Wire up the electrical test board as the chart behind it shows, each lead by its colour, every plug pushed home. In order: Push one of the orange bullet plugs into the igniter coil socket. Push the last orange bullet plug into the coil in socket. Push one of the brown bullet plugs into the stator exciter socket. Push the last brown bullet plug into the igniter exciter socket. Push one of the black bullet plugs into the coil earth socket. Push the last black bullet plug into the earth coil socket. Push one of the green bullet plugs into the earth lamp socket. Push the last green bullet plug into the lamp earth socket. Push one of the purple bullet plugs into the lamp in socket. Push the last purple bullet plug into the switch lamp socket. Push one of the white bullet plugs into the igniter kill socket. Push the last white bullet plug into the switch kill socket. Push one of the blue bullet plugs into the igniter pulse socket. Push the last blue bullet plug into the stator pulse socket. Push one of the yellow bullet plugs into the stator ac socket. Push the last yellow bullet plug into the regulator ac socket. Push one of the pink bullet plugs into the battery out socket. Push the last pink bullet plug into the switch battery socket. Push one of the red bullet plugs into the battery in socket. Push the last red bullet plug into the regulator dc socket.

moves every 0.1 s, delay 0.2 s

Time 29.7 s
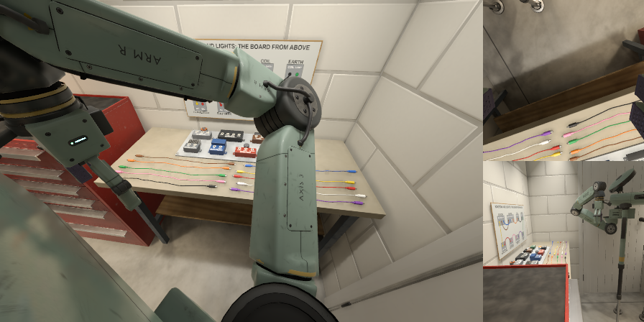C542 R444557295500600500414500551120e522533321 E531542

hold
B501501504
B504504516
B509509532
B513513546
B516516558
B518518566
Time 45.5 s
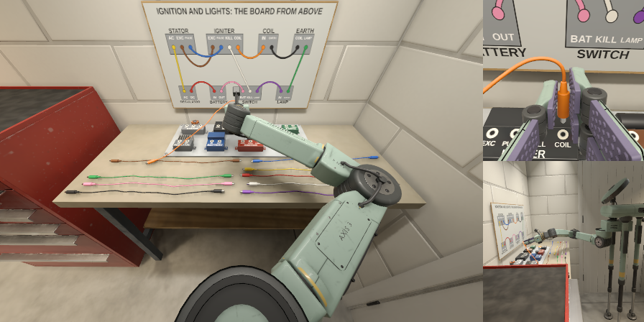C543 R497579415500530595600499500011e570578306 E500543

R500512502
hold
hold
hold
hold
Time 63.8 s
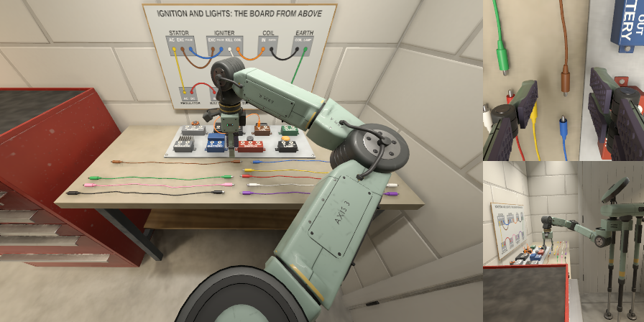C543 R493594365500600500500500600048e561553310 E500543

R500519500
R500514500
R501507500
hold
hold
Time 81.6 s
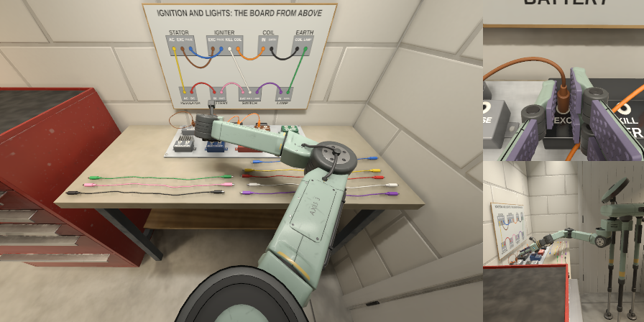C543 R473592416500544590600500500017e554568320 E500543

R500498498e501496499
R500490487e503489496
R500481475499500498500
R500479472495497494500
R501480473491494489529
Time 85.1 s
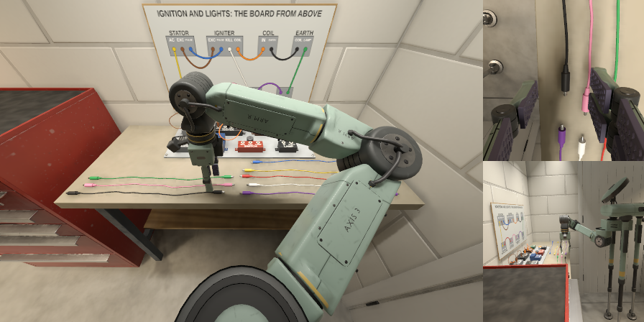C543 R478590328500600500498500600050e563550306 E500543

R500513502500501500476
R500526503
R500529502
R500525501
R500518500
R500514500
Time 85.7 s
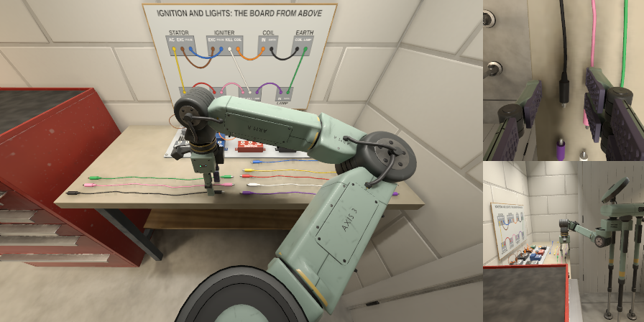C543 R478600329500600500499500600034e565555308 E500543

R500507500
R500502500
hold
R500500500500501500474
hold
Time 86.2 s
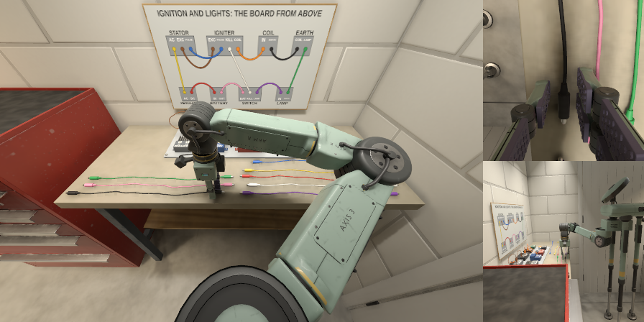C543 R478605329500600500499500600026e565557308 E500543

R500500500500500500500
hold
hold
hold
hold
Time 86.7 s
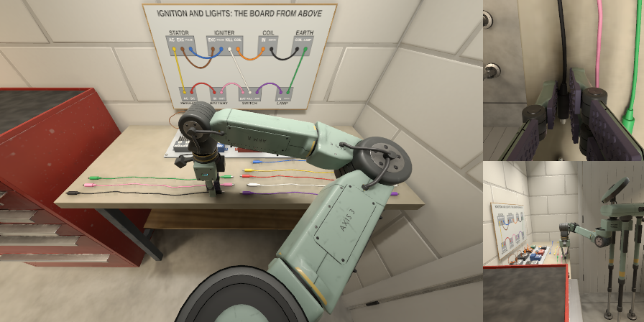C543 R478605329500600500499500600011e565557308 E500543

hold
hold
hold
hold
R500487500
R500473500501502500500
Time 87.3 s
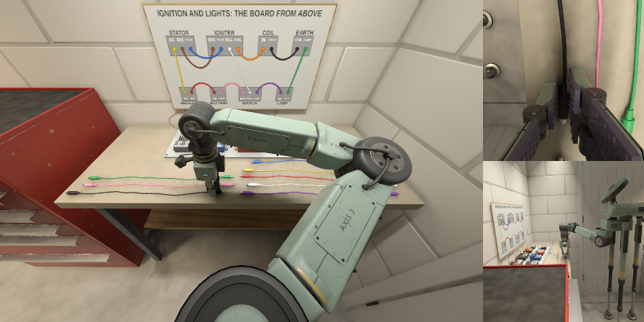C543 R478605329500600500499500600010e565557308 E500543

R502465502505507500500
R506463505510512501500
R512465508512514501500
R517471511512514502500
R523479516511515502500
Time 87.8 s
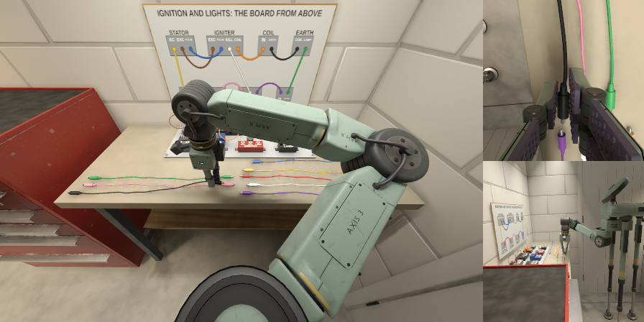C543 R480589331500599511512490599010e567546301 E500543

R528485519512515503500
R529492520512514504500
R530496521512514504500
R531498523512514505500
R529499524512514505500
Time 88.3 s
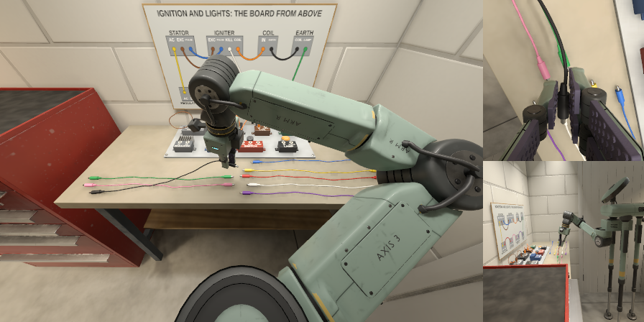C543 R494580340499595532539471588010e576547288 E500543

R527498526512514506500
R525497527513513507500
R523497529513513507500
R521497531513513507500
R519496533513512509500
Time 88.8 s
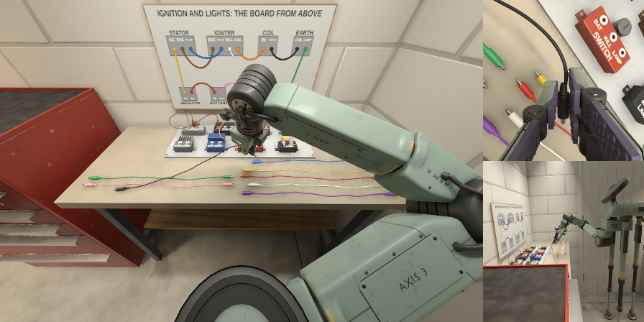C543 R509579355500584554565459564010e583554278 E500543

R516496533512511509500
R514496534512511510500
R512495536513511510500
R510495536513511511500
R509494536513510511500
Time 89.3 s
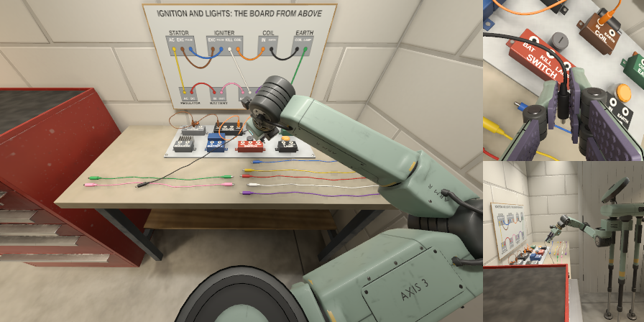C543 R518577374500570571583461539010e586562277 E500543

R509495536513509511500
R510495536512509512500
R509495536512508512500
R509495536513508513500
R509496536513507513500
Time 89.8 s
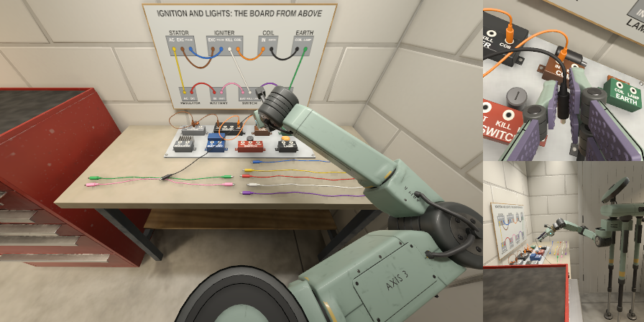C543 R523574392500555584595473517010e585573282 E500543

R509499536513506513500
R508505535513506514500
R508512534512505513507
R505522526508503508500
R503529518
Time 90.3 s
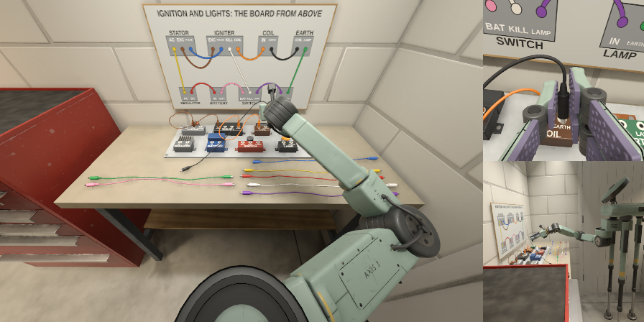C543 R529575413500532595600497501010e581590289 E500543

R500528511501500501500
R499522505
R500512501
hold
R499501500
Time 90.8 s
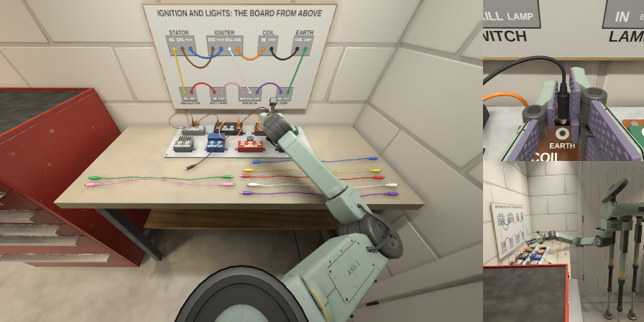C543 R530587418500529596600500500011e578601290 E500543

hold
hold
hold
R500505500
R500510500
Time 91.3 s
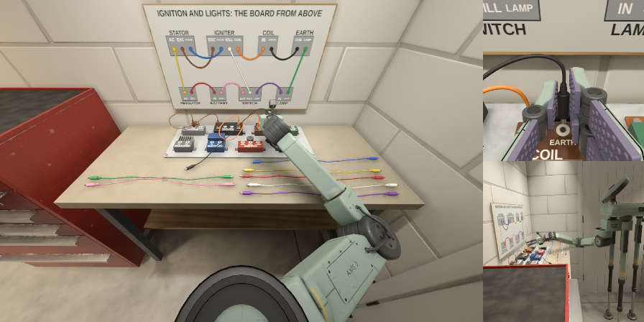C543 R530587418500529596600500500011e578601290 E500543

R500510500
R500506500
R500503499497500500500
R500501498493500500500e504484502
R500500496489500500500
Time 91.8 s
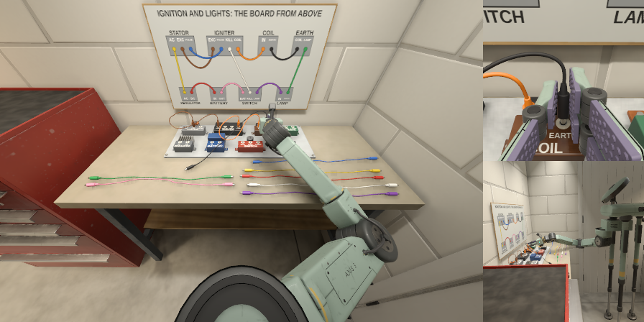C543 R530591418500530595600500500011e578603290 E500543

R500500494488500500490
R500502496492500500500
R500503498
R499506499
R499510499
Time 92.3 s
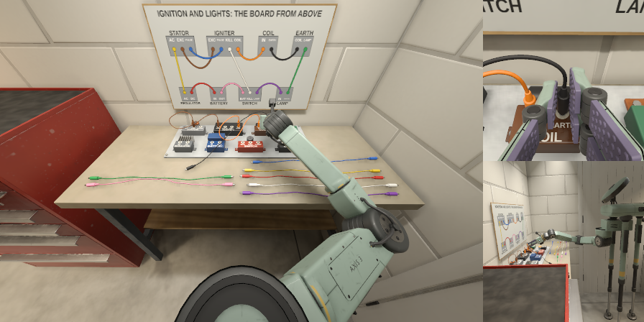C543 R530591416500543590600500500010e579595292 E500543

R500512500
R500514500498500501500
hold
hold
R500506500
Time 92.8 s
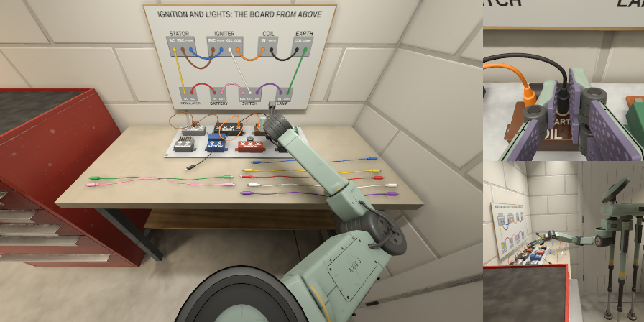C543 R530592417500541591600500500010e579597291 E500543

R500501500497500500510
R500500500
hold
hold
R500498498
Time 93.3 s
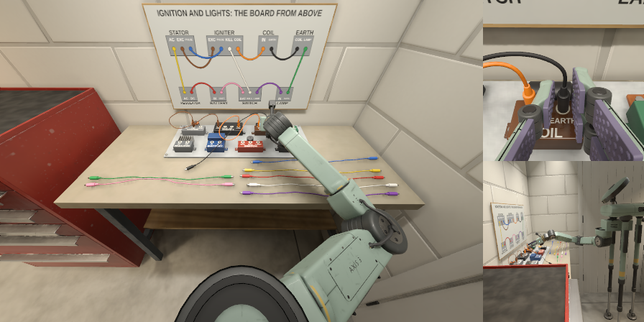C543 R530592416500543590600500500021e579596291 E500543

R499490487e505491494
R498479474498501501529
R492472468493503504500
R484471470488504508500
R474473474485505509500
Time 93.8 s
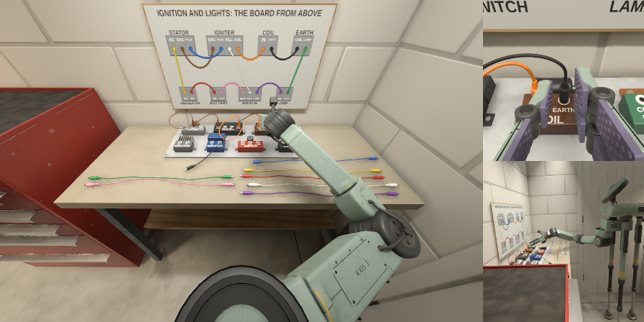C543 R528584407501547588600502498025e581590289 E500543

R466477476484506510500
R462485477483507509500
R459491477483508509500
R458495476484508508500
R459499476484508507500
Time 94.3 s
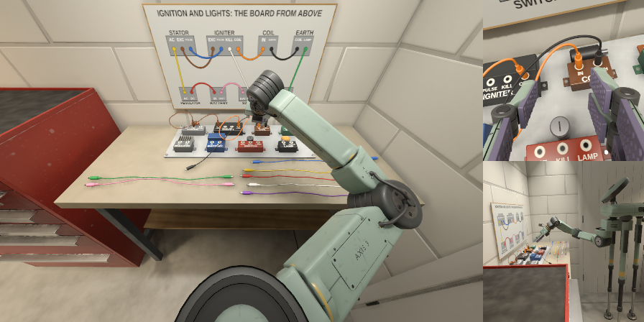C543 R511574394500571571597517483050e574573301 E500543

R459500476483509507500e476471522
R458501476483510507500e477458514
R459501476484510506500e477457510
R458500475484510505500e472469515
R460501476484509505500
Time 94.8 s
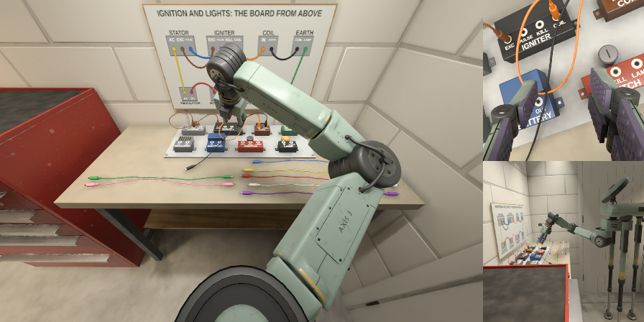C543 R486574379501590544589520459050e561555311 E500543

R460504476484510505500e470483516
R461508476484510504500e471480512
R462513477484510503500
R465521479484511502500
R469526481485511502500
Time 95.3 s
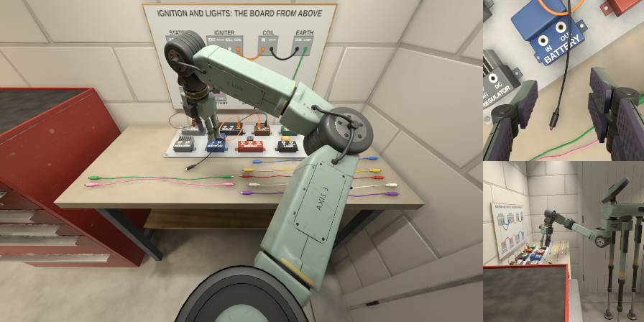C543 R467577367500598519579512440050e545546319 E500543

R475527485488508501500
R482524489492505501500
R490516494
R497505498499501500500
hold
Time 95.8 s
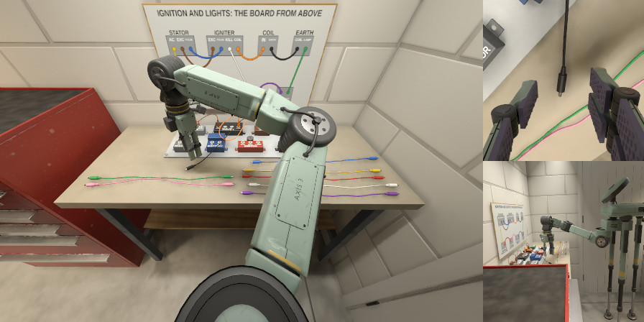C543 R455590360500600500570500429050e536550326 E500543

hold
R500513501500504500476
R500526501500508500500
R500530501500508501500
R500526500500507501500
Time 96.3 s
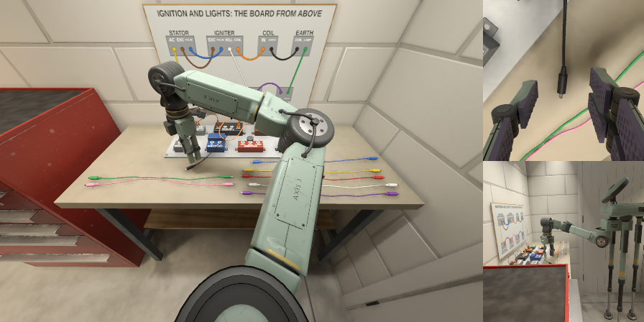C543 R455595360500600500566500424044e537552326 E500543

R500519500
R500514500
R500507500
hold
hold
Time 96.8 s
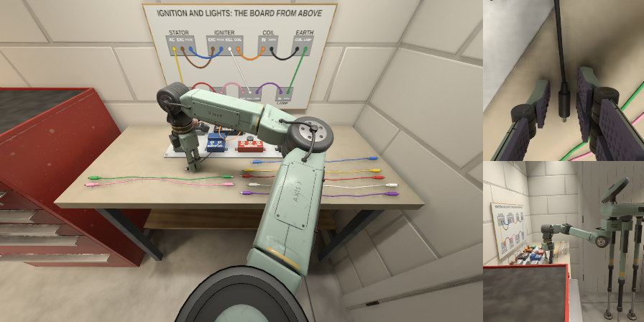C543 R455605360499600500561500421026e539556326 E500543

R500499500500500500474
hold
R500500500
hold
hold
hold
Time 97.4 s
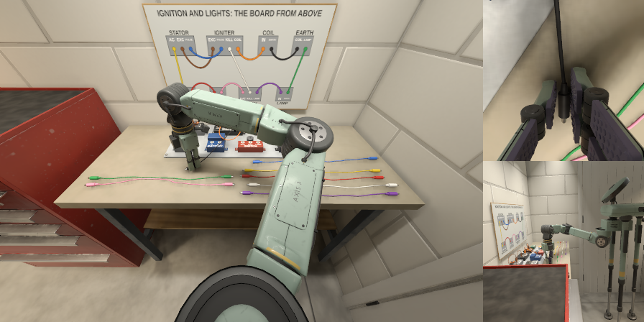C543 R455605360499600500561500421011e539556326 E500543

hold
hold
hold
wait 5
R501487501e498497500
R503473503501499500500e498490498
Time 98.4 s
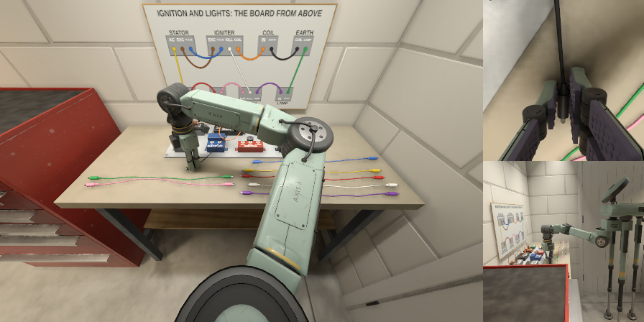C543 R455605360499600500561500421010e539556327 E500543

R507461505505497499500e501482494
R513454509509494499500
R522454515512492499500
R531459520513491499500
R537468524513490498500
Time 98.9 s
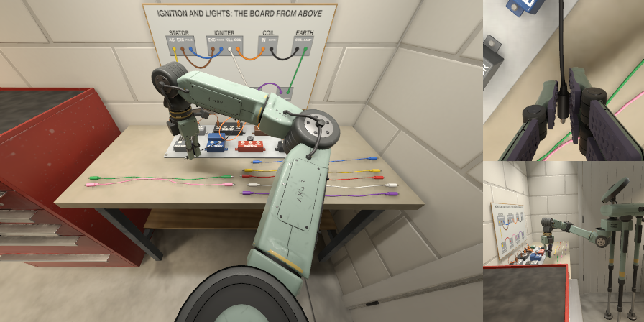C543 R461584364500599512567509426010e541547322 E500543

R542475527514490497500
R545480529514491497500
R544483528513492497500
R545483529513492496500
R545482529514491496500
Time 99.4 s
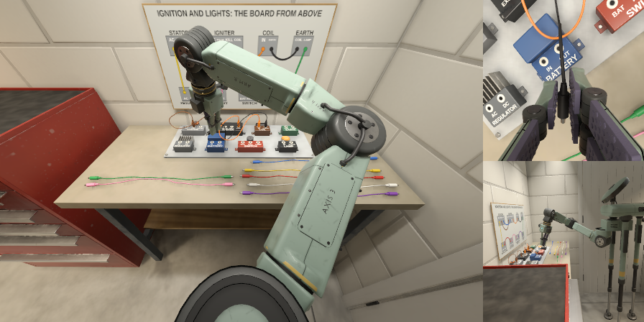C543 R481572377500594533578521441010e555545312 E500543

R545482528514491495500e523509482
R546482528514492495500e522512483
R544483528513493495500
R544483528514493494500
R546482529514493493500
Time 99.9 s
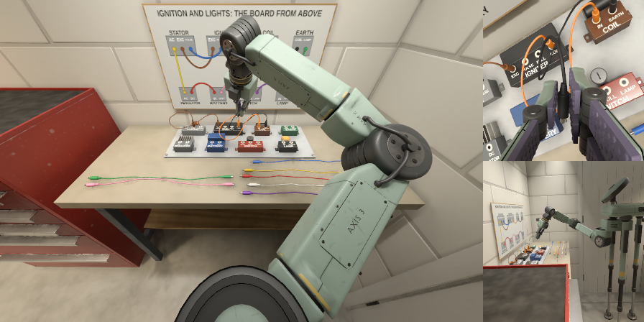C543 R508561394500582557589527462010e567549302 E500543

R545482528514493493500
R544481528514493494500
R546482529514493493500
R545485528514494493500
R546490528514495492500
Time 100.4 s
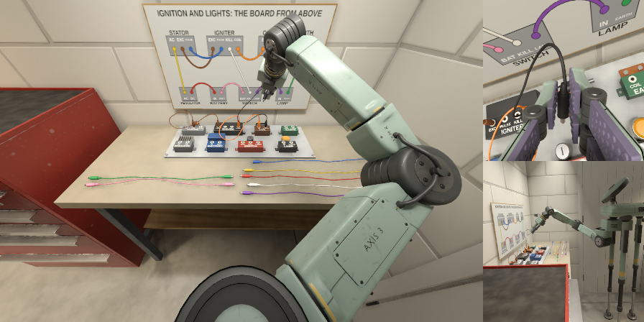C543 R532551410500565576596522481010e574555296 E500543

R546502527514495492500
R542516524514495492500
R526535513514496492500
R511549503514497491500
R501553497513497492500
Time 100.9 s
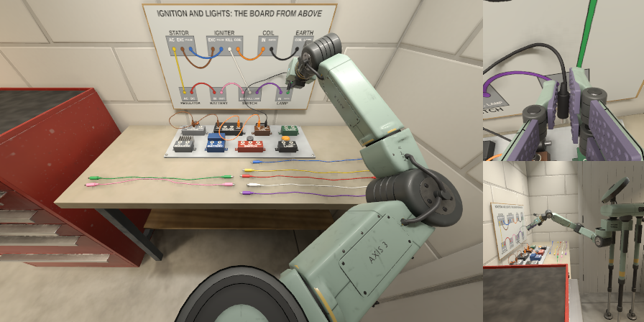C543 R553553422500546589599512494010e580569290 E500543

R499552494511497493506
R498546493506498496500
R498539492502499498500
R499531493
R500523495
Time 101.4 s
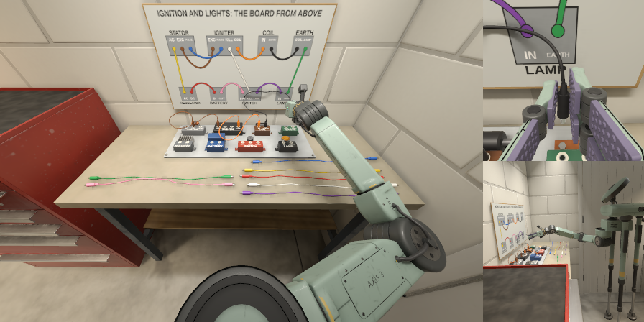C543 R554579420501529596600500499011e584593281 E500543

R500513498
hold
hold
hold
hold
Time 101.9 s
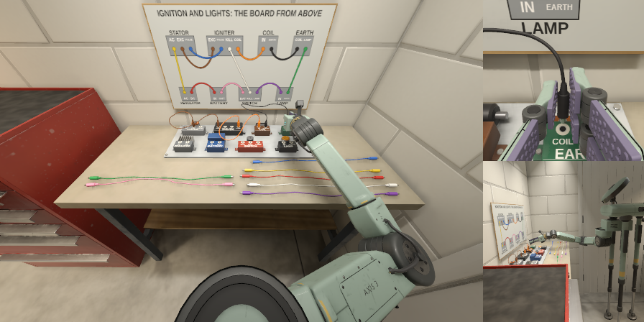C543 R554587418501529596600500499011e584598279 E500543

hold
hold
hold
hold
hold
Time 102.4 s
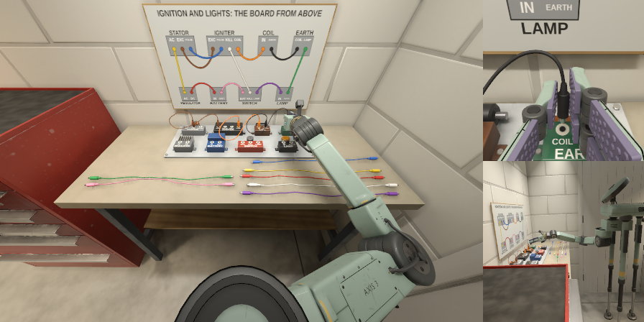C543 R554587418501529596600500499011e584598279 E500543

R500505500
R499509499
R499510499
R500506500
R500503499497500500500
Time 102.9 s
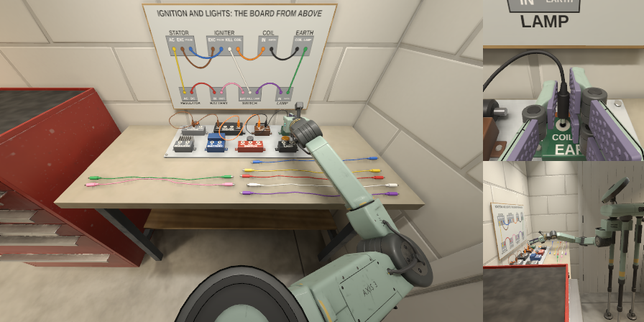C543 R554590418501529596600500499011e584600278 E500543

R500502498493500500500
R500502496489500500500e505472503
R499501494487500500490
R499502496491500500500
R499504498
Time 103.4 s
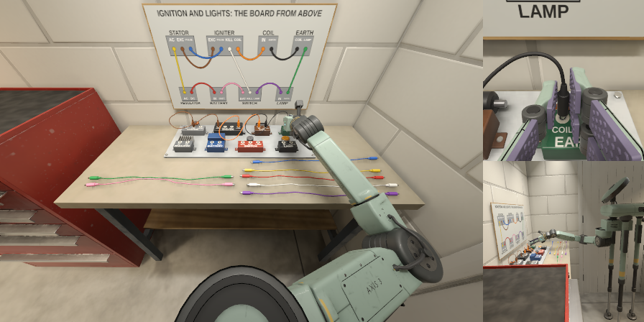C543 R554590416501541591600500499011e585591280 E500543

R500508499
R500511500
R500514500
R500517501
hold
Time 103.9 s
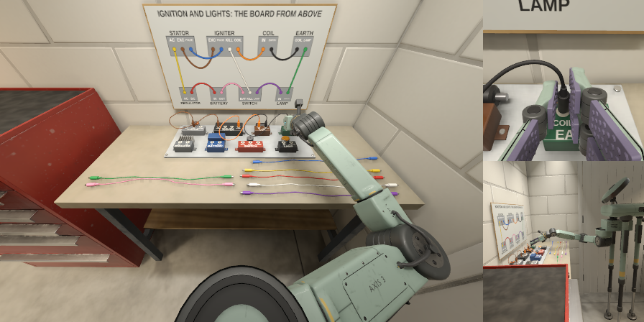C543 R554591416501542591600500499011e585591280 E500543

R500512501
R500512501497500501500
hold
R500511501
R500506501
R500501500497500500510
R500500500498500500509
hold
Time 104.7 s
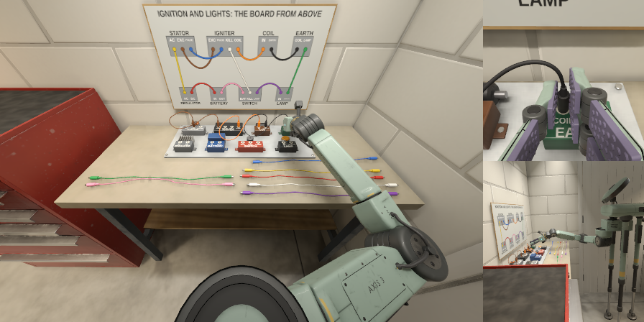C543 R554592416500543591600500500011e585591280 E500543

hold
R499498498
R499490487
R498481475499499499500
R496476471495497494500
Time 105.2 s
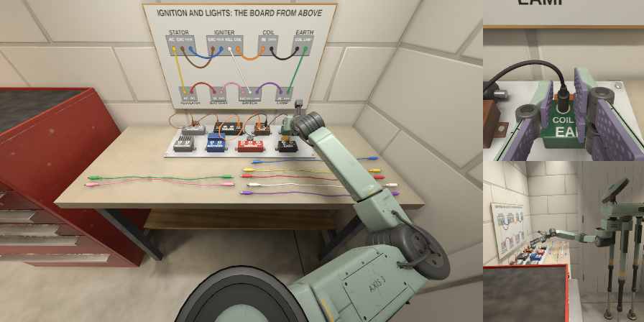C543 R554591415500544590600500500020e586590278 E500543

R491476473491494489530
R485478476489492488500
R482480479488492487500
R479484481488491487500
R476488480489490488500
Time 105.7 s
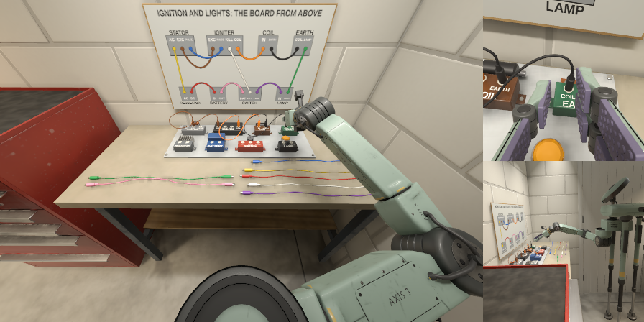C543 R548578400500556583598483511035e588572273 E500543

R475492480489490489500
R475495480489490489500
R474498479489489489500
R475499479489489490500
R474500478488489490500
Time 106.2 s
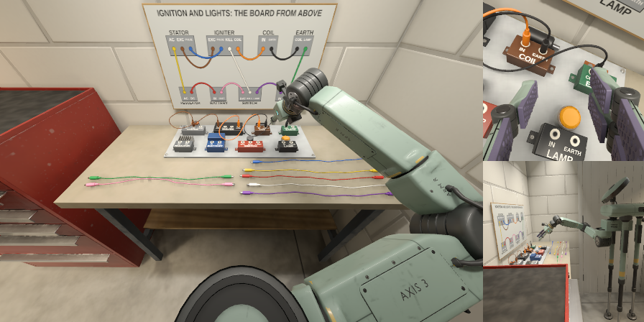C543 R536574390500571571589468532050e585557276 E500543

R474501478488488491500
R474501478489487491500
R474500478489487492500
R474500479489487492500
R474501479488486492500
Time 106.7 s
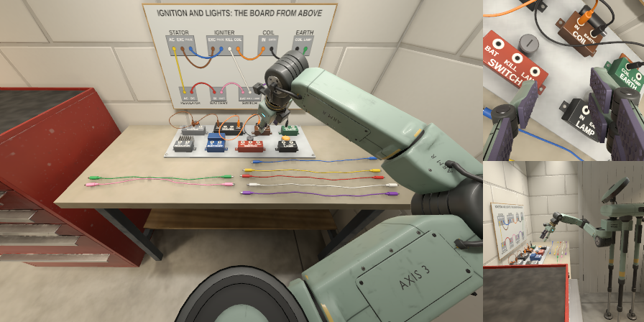C543 R522574378500583555573462557050e580548280 E500543

R473501478488486493500
R473500478489486494500e490502522
R475501479489486495500e490506524
R475503479488486495500e488500521
R475505479489486496500
